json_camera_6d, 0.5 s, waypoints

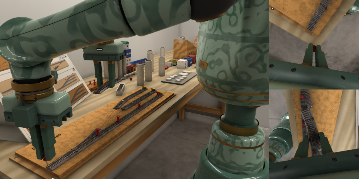R -88 -20 678, 3 95 32, -95 -7 30, 29. L -175 124 438, 2 95 32, 97 5 -22, 9. Base. Camera 318, -3 -95 -31
{"right": {"position": [-0.088, -0.020, 0.678], "rotation": [-0.305, 0.311, -0.900, -0.952, -0.070, 0.299], "gripper": 0.029}, "left": {"position": [-0.175, 0.124, 0.438], "rotation": [0.227, -0.313, 0.922, 0.974, 0.050, -0.223], "gripper": 0.009}, "base": [0.000, 0.000, 0.000]}

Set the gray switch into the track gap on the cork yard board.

{"right": {"position": [-0.087, -0.020, 0.678], "rotation": [-0.305, 0.311, -0.900, -0.952, -0.070, 0.299], "gripper": 0.001}, "left": {"position": [-0.175, 0.124, 0.438], "rotation": [0.227, -0.312, 0.922, 0.974, 0.051, -0.223], "gripper": 0.000}, "base": [0.005, 0.007, -0.002]}
